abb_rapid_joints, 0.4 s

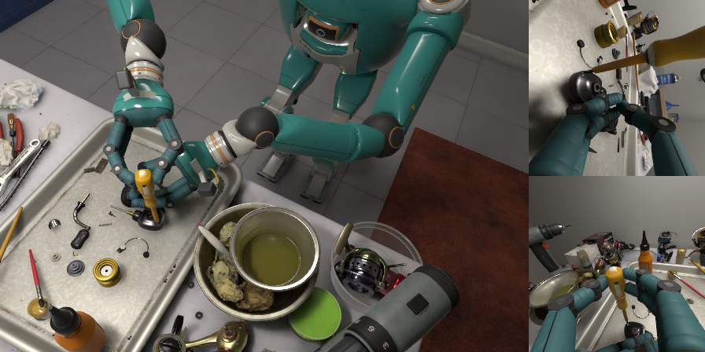R joints 127 62 -87 86 -142 17 -16, 791 -43 895, 79 56 -25, 54 -83 -16, 17, tips 0 -18 145, 12 14 146, -12 17 146. L joints 93 22 -28 74 -149 48 -6, 774 -88 781, 73 -56 -39, 10 -47 88, 0, tips 0 8 145, 12 -1 145, -12 -1 146. Torso joints 231. Camera 1026 223 1375, -55 -20 -81, -46 88 9
T_ROB_R: MoveAbsJ [127.4,62.1,-87.3,85.9,-142.0,17.2,-15.7], vmax, fine, tool0;
T_ROB_R: g_MoveTo 16.9;
T_ROB_R: Set_thumb [0.0,-18.4,145.2];
T_ROB_R: Set_index [11.5,14.3,145.8];
T_ROB_R: Set_middle [-11.5,16.9,145.8];
T_ROB_L: MoveAbsJ [93.2,21.7,-28.1,74.5,-148.9,48.0,-6.2], vmax, fine, tool0;
T_ROB_L: g_MoveTo 0.0;
T_ROB_L: Set_thumb [0.0,7.6,144.5];
T_ROB_L: Set_index [11.5,-0.8,145.3];
T_ROB_L: Set_middle [-11.5,-1.1,145.8];
Set_torso [230.5];

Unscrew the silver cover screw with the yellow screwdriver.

T_ROB_R: MoveAbsJ [143.7,57.1,-121.5,71.3,-131.1,-19.8,-13.1], vmax, fine, tool0;
T_ROB_R: g_MoveTo 2.3;
T_ROB_R: Set_thumb [0.0,5.4,134.3];
T_ROB_R: Set_index [11.5,-2.5,138.9];
T_ROB_R: Set_middle [-11.5,-2.9,137.8];
T_ROB_L: MoveAbsJ [93.0,21.6,-28.1,74.0,-148.9,47.5,-6.3], vmax, fine, tool0;
T_ROB_L: Set_thumb [0.0,5.9,143.8];
T_ROB_L: Set_index [11.5,-2.7,145.6];
T_ROB_L: Set_middle [-11.5,-1.6,145.9];
